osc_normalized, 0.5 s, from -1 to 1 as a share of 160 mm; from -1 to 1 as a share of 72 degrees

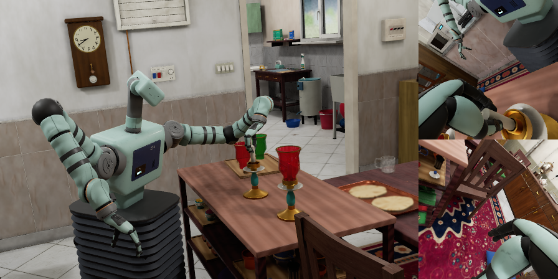R 353 -436 84, -9 1 -100, 100 1 -9, 81, tips 13 -10 103, 18 89 104, 3 90 105. L 476 283 205, 3 0 -100, 20 98 0, 11, tips 13 -26 105, 18 -50 105, 3 -49 106. Base. Camera 1194 -1358 683, -48 85 -23, 88 47 -9

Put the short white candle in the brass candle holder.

[-0.002, -0.002, 0.000, 0.000, 0.000, 0.000, -1.00, 0.000, 0.000, 0.000, 0.000, 0.000, 0.000, 0.000, 0.000, 0.000, -0.004, -0.001, -0.048, 0.000, 0.000, 0.000, 1.00, -0.002, -0.007, 0.000, 0.000, 0.006, -0.002, -0.005, 0.006, -0.001, 0.000, 0.000, 0.000]
